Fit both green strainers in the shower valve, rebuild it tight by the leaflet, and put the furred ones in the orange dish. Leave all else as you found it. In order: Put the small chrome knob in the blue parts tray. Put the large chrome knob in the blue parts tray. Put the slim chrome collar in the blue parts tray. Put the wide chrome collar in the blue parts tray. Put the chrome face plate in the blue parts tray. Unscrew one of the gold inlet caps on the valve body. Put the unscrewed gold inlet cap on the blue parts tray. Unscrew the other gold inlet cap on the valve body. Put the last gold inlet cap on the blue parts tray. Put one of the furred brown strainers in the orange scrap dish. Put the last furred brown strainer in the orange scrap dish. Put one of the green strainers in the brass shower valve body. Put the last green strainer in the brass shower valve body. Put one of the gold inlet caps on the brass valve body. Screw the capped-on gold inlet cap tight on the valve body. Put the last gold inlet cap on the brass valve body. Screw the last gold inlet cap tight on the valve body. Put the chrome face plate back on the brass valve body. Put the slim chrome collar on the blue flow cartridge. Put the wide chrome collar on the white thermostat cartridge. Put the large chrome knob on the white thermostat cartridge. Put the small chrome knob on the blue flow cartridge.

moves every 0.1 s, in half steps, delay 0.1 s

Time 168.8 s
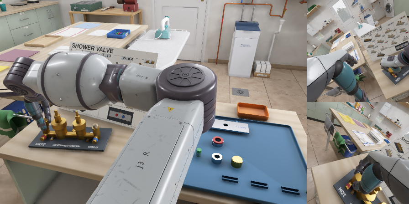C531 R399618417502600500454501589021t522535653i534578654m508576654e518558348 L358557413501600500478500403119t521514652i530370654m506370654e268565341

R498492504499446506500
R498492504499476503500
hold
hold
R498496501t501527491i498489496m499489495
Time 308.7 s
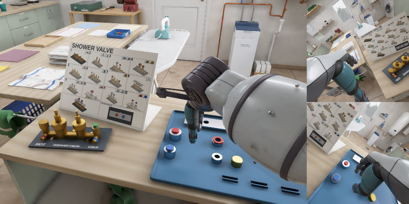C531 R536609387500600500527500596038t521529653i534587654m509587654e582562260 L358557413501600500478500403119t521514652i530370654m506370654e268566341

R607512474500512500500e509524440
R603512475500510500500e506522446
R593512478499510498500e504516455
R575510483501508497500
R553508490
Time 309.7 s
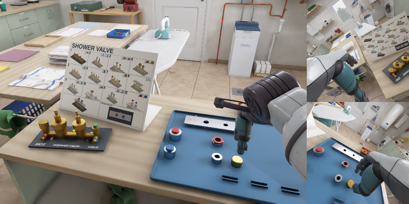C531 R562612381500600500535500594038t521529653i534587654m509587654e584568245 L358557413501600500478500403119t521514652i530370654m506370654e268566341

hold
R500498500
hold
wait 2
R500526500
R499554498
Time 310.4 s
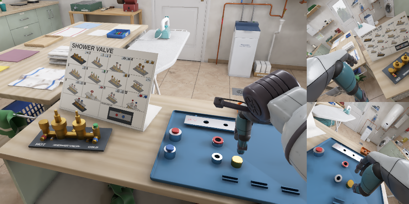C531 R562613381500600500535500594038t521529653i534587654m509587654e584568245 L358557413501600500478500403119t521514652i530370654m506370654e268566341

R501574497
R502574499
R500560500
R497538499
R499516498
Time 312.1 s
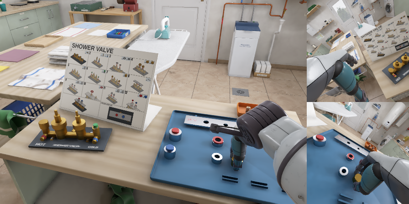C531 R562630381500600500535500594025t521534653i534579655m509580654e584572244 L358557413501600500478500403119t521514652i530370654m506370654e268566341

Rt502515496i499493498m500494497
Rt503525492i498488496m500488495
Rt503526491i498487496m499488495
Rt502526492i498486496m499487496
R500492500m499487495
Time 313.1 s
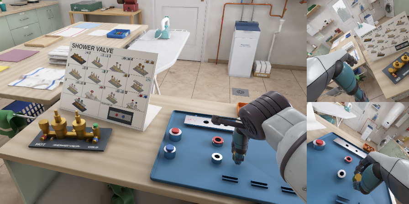C531 R562622381500600500535500594021t521537652i534578654m508579654e584570244 L358557413501600500478500403119t521514652i530370654m506370654e268565341

R500502500
hold
hold
hold
R486480504
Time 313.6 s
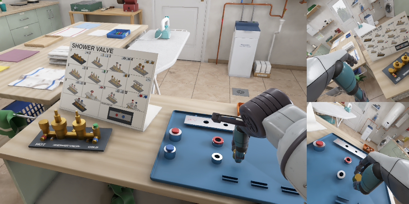C531 R562622381500600500535500594021t521537652i534578654m508579654e584570244 L358557413501600500478500403119t521514652i530370654m506370654e268565341

R470464509
R438466518500496500500
R409480525499490498500e495478548
R393490530499482498500e493472559
R393490533500478500500
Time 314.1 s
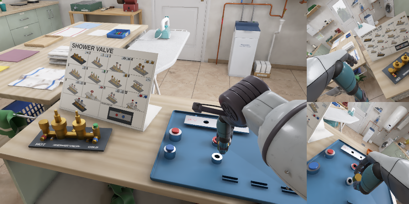C531 R544616386500600500529500596021t521537652i534578654m508579654e583565254 L358557413501600500478500403119t521514652i530370654m506370654e268566341

R395492532500476500500
R395494529500476500500
R395492529501476502500e486480564
R393492530499476503500e483472566
R392492531501476502500e479474571
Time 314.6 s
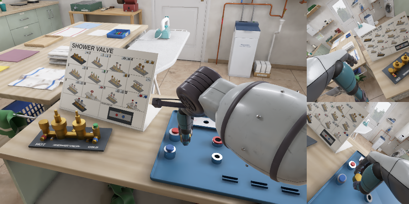C531 R517614393501600500507500600021t521537652i534578654m508579654e580560271 L359557413501600500478500403119t521514652i530370654m506370654e268566341

R393494530501474502500e475480573
R393492530501474502500e474480571
R395494529500476500500
R393494530500476500500
R393492530501476502500e461482577
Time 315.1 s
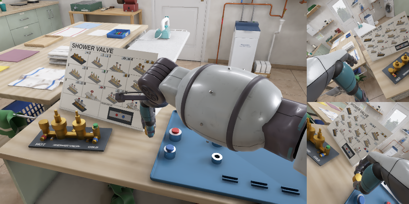C531 R488612401501600500485501599021t521537652i534578654m508579654e572555291 L358557413501600500478500403119t521514652i530370654m506370654e268566341

R393492530501476502500
R395492529501476502500
R395494529501476502500e453492575
R396492531501476502500e449486573
R404494528500478500500e450490567
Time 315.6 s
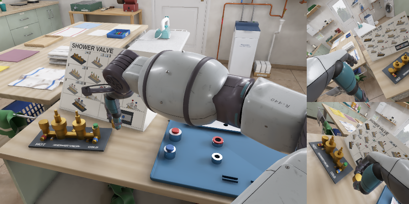C531 R460610408500600500463500593021t521537652i534578654m508579654e560551311 L358557413501600500478500403119t521514652i530370654m506370654e268566341

R418494524500480500500e457496556
R440496517501486502500e470500538
R462494510501492502500e481494522
R483498504501496502500
hold
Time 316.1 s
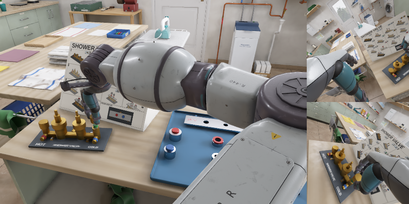C531 R446610412500600500453500588021t521537652i534578654m508579654e551549320 L358557413501600500478500403119t521514652i530370654m506370654e268566341

hold
hold
R498510501
R498522501
R501534502
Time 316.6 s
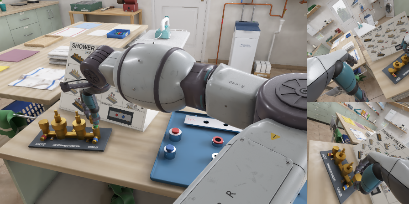C531 R446612412500600500453500588021t521537652i534578654m508579654e552551321 L358557413501600500478500403119t521514652i530370654m506370654e268566341

R501536502
R500528500
R500516500
hold
hold
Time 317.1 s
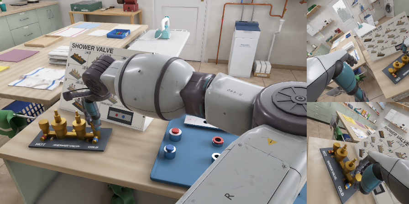C531 R446617412500600500453500588021t521537652i534578654m508579654e552554321 L358557412501600500478500403119t521514652i530370654m506370654e268566341

hold
R500508500500512500500e493492504
R500508500500526500500e489494509
R497508499499552498500e485496517
R497508499499574498500e468492532
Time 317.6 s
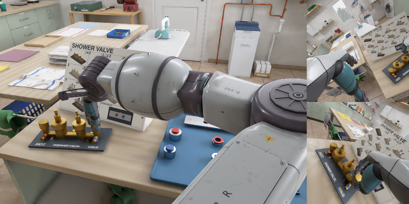C531 R446617412500600500471500596021t520537652i534578654m508579654e550553323 L358557412501600500478500403119t521514652i530370654m506370654e268566341

R497508499500588500500e451478543 Le502504506
R497502499502598499500e434466552
R500502500501602497500 Le502506503
R499500503500604496500
R499500503498606497500
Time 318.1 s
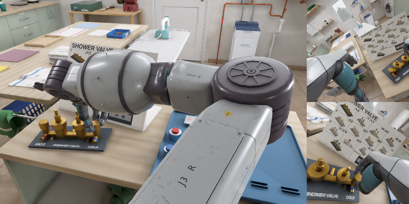C531 R446618412498600500554501584021t520536653i534577654m508578654e534547336 L358557413501600500478500403119t521514652i530370654m506370654e268566341

R498502501498604497500e401482561
R498500501500578496500e418460538
R497500499500538496500
hold
R500500500
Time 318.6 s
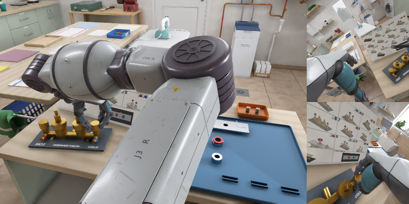C531 R446618413499600500590500544021t520537653i534577654m508578654e519542344 L358557413501600500478500403119t521514652i530370654m506370654e268566341

R500500500t504525492m500488496
Rt502512497i499494498m500494498
Rt499500500i500501500m499500500
R500500500500498500500t500499500m500500499
R500500500500496500500m500501500
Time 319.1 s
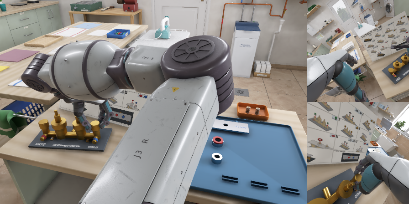C531 R446618413500600500589500545024t520535653i534579655m508580654e519542344 L358557413501600500478500403119t521514652i530370654m506370654e268566341

R499500498500488500500t500499500i500501500
R499500498500480500500m500501500
R500500500500456500500t500498500i500502500m500502500e537494476
R503502501500424500500
R502500499500404500500t500499500e587502442
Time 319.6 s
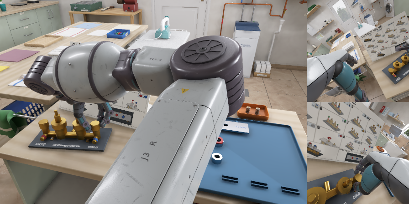C531 R445618413501600499570500572029t520533653i534581655m508582654e526542339 L358557413501600500478500403119t521514652i530370654m506370654e268566341

R503500498501398502500
R502498499499400503500t501500500i500501500e589524436
R503500501499402503500e580528439
R503500501500408504500i499501500m501501500e563516446
R503498501500416504500t501500500
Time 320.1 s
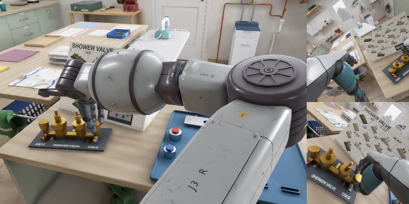C531 R446618412502600499489501599030t521533653i534583655m508583654e546546325 L358557413501600500478500403119t521514652i530370654m506370654e268566341

R503498501500424504500e537524469
R502500503500448504500
R502500503
hold
hold
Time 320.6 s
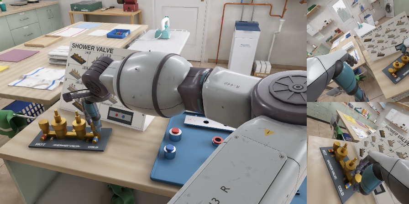C531 R446618413500600500453500588030t521533653i533583655m509583654e551549321 L358557413501600500478500403119t521514652i530370654m506370654e268566341

Ri500499500m500499500
R502502499500502500500t500504500i500495500m500496500
R500502500500504500500m500495500
R499502498500508500500t500504500i500495500m500495500
R499500498500520500500t500499500i500501500m500495500
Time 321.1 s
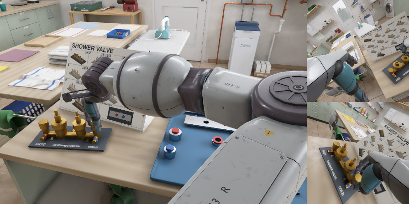C531 R446618412500600500456500590025t521534653i534579655m509579655e551549321 L358557413501600500478500403119t521514652i530370654m506370654e268566341

R499502498500536500500t501505499i500497499m500498499
R497504499500560500500t502516496i499491497m499493497e485522524
R497502499500580500500t503527492i498486496m499489495e470538543 Le502502499
R497502499499594498500t504529490i498485495m499487494
R497500499501598497500m499486494
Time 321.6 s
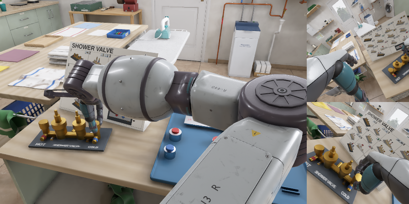C531 R446618412499600499512501599021t520536653i534578654m509578654e545553328 L359557413501600500478500403119t521514652i530370654m506370654e268566341

R497500499501600497500e415472564
R497500502501600497500e407462562
R498500501498598497500e403468560
R497500499498594497500e402460551
R498498501500564496500e430462531
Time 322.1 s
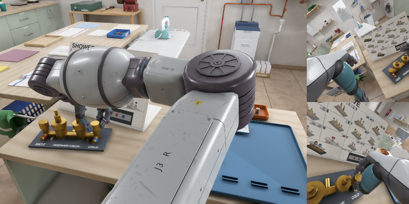C531 R446618412498600500584501554021t520537653i534578654m508578654e523545342 L358557413501600499478500403119t521514652i530370654m506370654e268566341

R498498501500526496500
hold
hold
Rt504522494i498488497m500489496
Rt501509498i499495499m500496499
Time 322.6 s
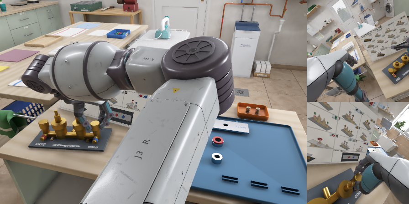C531 R446618412500600500590500544021t520537653i534578654m508578654e519543344 L358557413501600500478500403119t521514652i530370654m506370654e268566341

R500498500500498500500t500499500i500501500m499500500
R500498500500494500500m500500499
R500498500500484500500m500501500
R500498500500472500500t500500499i500501500
R500500500500442500500t500498500i500502500m500503500e547496470
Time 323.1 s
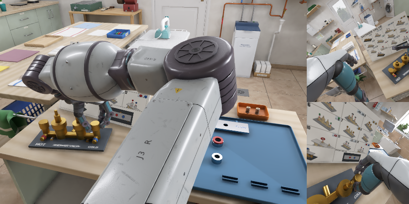C531 R445618412500600500584500554025t520534653i535580655m508580655e521542342 L358557413501600500478500403119t521514652i530370654m506370654e268566341

R502500499500416500500t500498500i500503500
R503500498499402503500i500502500m500502499e590510440
R503500498499398503500
R502500499501400502500e588528437
R502502499500402504500i499501500m501500501e575528440
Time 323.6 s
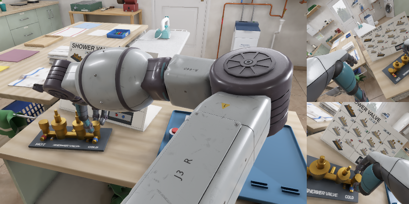C531 R446618412502600499507500600030t520533653i535583655m508583654e541545329 L359557413501600500478500403119t521514652i530370654m506370654e268566341

R503500501500410504500t501500501e556510447
R503500501500420504500
R501496502500434504500t501500500
R503500501500460504500
hold
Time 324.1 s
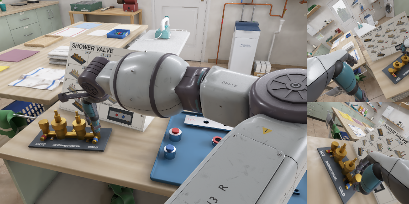C531 R446618412501600500452500588030t521533653i534583655m509583655e551550321 L358557413501600500478500403119t521514652i530370654m506370654e268566341

hold
hold
Rt500502500i500497500m500497500
R500500500500502500500t500504500i500495500m500494500
R500500500500506500500t500504500i500495500e497488499
R498500501500510500500t500499500i500494500m500499500
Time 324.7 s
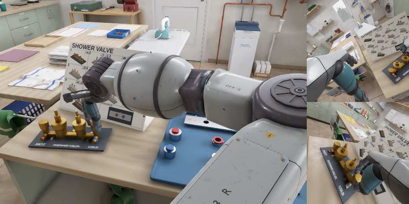C531 R446618412500600500454500589025t521534653i534580655m509580655e551549321 L358557413501600500478500403119t521514652i530370654m506370654e268566341

R500500500500520500500t501509498i499495499m500495498
R499502498500534500500t502521494i498491497m499490495
R499500498499556498500t503523493i498491496m499490495e476492522
R497500499499578498500t503522493i499490496m499489495
R497500499500592500500t503524492i498488496m500488495e444474546
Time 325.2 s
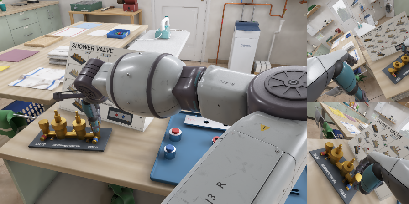C531 R446618412500600499485501599022t521536653i533579654m508578654e546547325 L359557413501600500478500403119t521514652i530370654m506370654e268566341

R497498499501596497500t503527491i498487496m500487495
R497498499501598497500e417470560
R497498502501600497500t503526491
R497498502498600497500e407486562
R496498500498596497500
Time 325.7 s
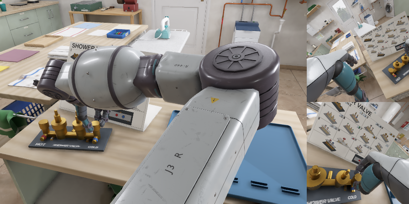C531 R446618412498600500573501568021t521536653i534578654m509578654e527542339 L358557413501600500478500403119t521514652i530370654m506370654e268566341

R496498500500566496500
R497498499500528496500
R500498500499506498500
hold
R498498501t503522493i498489496m499489495
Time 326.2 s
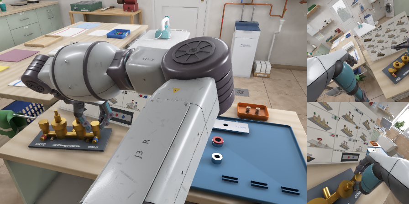C531 R446618412500600500590500544021t521537652i534579654m509578654e519543344 L358557413501600500478500403119t521514652i530370654m506370654e268566341

Rt501510498i499495499m500495499
R498498501500498500500t500499500i500501500m501500500
R500498500500496500500m500501500
R500500500500494500500
R498500501500488500500t500500499i500501500m500501500e507492493
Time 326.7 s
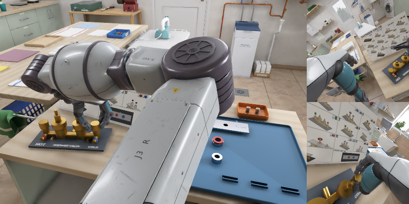C531 R446618412500600500589500546025t521534653i534580655m509580655e519543344 L358557413501600500478500403119t521514652i530370654m506370654e268566341

R500500500500476500500t500498500i500502500m500502500
R500498500500448500500
R502498499498420501500m500501499e569500456
R503500498499404503500t500501500
R503500498501398502500t500501500e590518437
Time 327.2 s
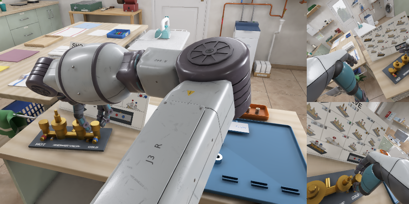C531 R445618413501600499560500580029t521533653i534582655m509582654e532542336 L358557413501600500478500403119t521514652i530370654m506370654e268566341

R502502499501400502500m500501500
R502500499500402504500t500499500e579526438
R503500501500408504500e561516447
R503498501500418504500
R503498501500428504500i500501500e532520472
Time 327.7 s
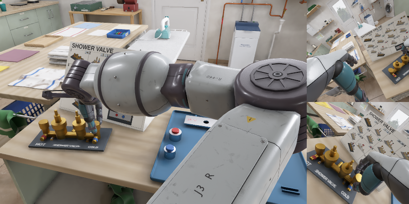C531 R446618412502600500478501598030t521533653i534582655m509583654e548547323 L358557413501600500478500403119t521514652i530370654m506370654e268566341

R503502501500456504500
hold
R498500501499498503500
hold
R500500500
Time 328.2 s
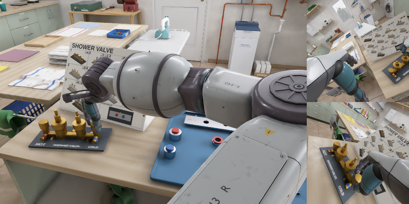C531 R446618412500600500453500588030t521533653i534583655m509583654e551549321 L358557413501600500478500403119t521514652i530370654m506370654e268566341

Ri500498500m500499501
Rt500504501i500495500m500496501
R502500499500502500500i500495500m500495500
R502500499500504500500t500500501i500494500m500494500
R500500500500508500500t500502499i500499499m500499499
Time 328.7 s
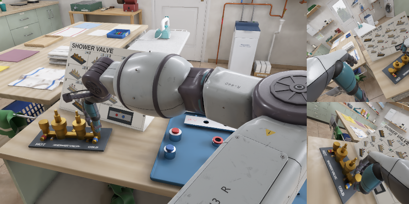C531 R446618412500600500454500589025t521534654i534579655m509580655e551549321 L358557413501600500478500403119t521514652i530370654m506370654e268566341

R500502500500520500500t501512497i499494498m500494498
R499502498499534498500t503524493i498490496m499490495
R499500498499558498500t504530490i498486496m499486494e482528528
R497500499499580498500
R498500501500594500500i497485495m499486494e449514554
